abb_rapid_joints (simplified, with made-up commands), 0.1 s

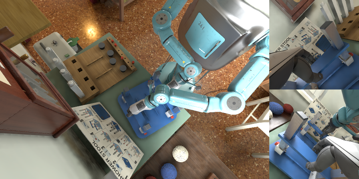R joints 76 -13 -93 79 33 -93 95, 448 136 911, 1 -3 -100, 100 -5 1, 39, tips 16 20 124, 21 74 125, 4 74 126. L joints 75 23 -80 72 42 -58 52, 645 123 908, 3 0 -100, -99 10 -3, 39, tips 16 -18 125, 19 -72 125, 5 -72 125. Torso joints 331. Base. Camera 781 220 1732, -23 -23 -95, -83 55 7
T_ROB_R: MoveAbsJ [75.5,-12.5,-93.2,79.0,32.9,-92.6,95.0], v10, fine, tool0;
T_ROB_R: g_MoveTo 38.8;
T_ROB_R: Set_thumb [15.6,20.2,124.3];
T_ROB_R: Set_index [21.2,73.9,125.4];
T_ROB_R: Set_middle [4.4,74.1,125.6];
T_ROB_L: MoveAbsJ [75.4,23.2,-80.3,71.5,42.0,-58.3,51.6], v10, fine, tool0;
T_ROB_L: g_MoveTo 38.6;
T_ROB_L: Set_thumb [15.9,-18.0,124.5];
T_ROB_L: Set_index [19.4,-71.8,125.4];
T_ROB_L: Set_middle [4.8,-71.5,125.3];
Set_torso [331.4];
Set_base [0.0,0.0,0.0];

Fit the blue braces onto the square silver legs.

T_ROB_R: g_MoveTo 43.4;
T_ROB_R: Set_thumb [15.6,18.1,124.3];
T_ROB_R: Set_index [21.2,77.3,125.4];
T_ROB_R: Set_middle [4.4,77.5,125.6];
T_ROB_L: g_MoveTo 43.2;
T_ROB_L: Set_thumb [15.9,-15.9,124.5];
T_ROB_L: Set_index [19.3,-75.2,125.5];
T_ROB_L: Set_middle [4.8,-74.1,125.3];
